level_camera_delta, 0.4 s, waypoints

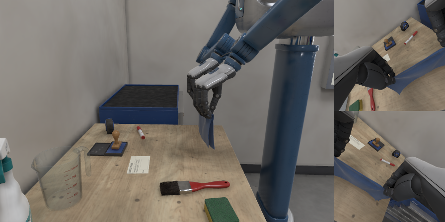R 155 289 1108, 2 100 -1, -100 2 -2, 0, tips 21 57 177, 30 73 179, 6 72 177, -18 70 173, -40 73 155. L 159 289 897, 1 100 0, 100 -1 3, 0, tips 22 -58 178, 30 -77 179, 6 -72 178, -18 -70 173, -39 -73 155. Camera 462, 0 30 95, 100 0 0

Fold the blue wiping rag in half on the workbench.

R498505500500500501500t502522492i499487495m500497499r500501500l500501500 L498504499500500500500t501478492i498513495m500504497r500499500l500500500
